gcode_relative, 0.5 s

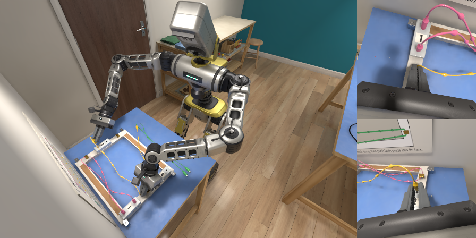R 596 -255 85, 81 25 -53, 30 -95 1, 10. L 623 114 36, 45 -2 -89, -5 -100 -1, 1. Base. Camera 736 403 741, -55 -44 -71, -62 79 -1

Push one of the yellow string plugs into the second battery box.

T1 G91 G1 X5.6 Y0.6 Z-3.2 A0.1 B-0.2 C-0.1 S0.0
T2 G91 G1 X0.0 Y0.0 Z0.0 A0.0 B0.0 C0.0 S0.4
